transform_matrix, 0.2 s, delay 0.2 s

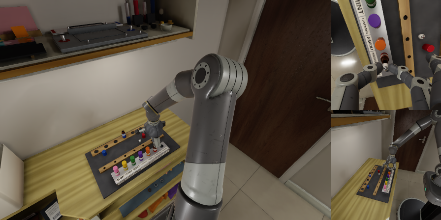R 514 -149 121, 6 -1 -100, 98 -19 6, 10, tips 0 -19 175, 30 95 176, 0 15 178, -30 97 175. Base. Camera 11 109 841, 64 -42 -64, -56 -83 0
matrix: 0.193 0.980 0.057 0.514 0.981 -0.192 -0.009 -0.149 0.002 0.058 -0.998 0.121; gripper: 0.010; thumb: 0.000 -0.019 0.175; index: 0.030 0.095 0.176; middle: 0.000 0.015 0.178; ring: -0.030 0.097 0.175
base: 0.000 0.000 0.000

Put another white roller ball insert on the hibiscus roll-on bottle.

matrix: 0.194 0.979 0.062 0.514 0.981 -0.194 -0.002 -0.149 0.010 0.061 -0.998 0.111; gripper: 0.000; thumb: 0.000 -0.014 0.173; middle: 0.000 0.006 0.175; ring: -0.030 0.094 0.176
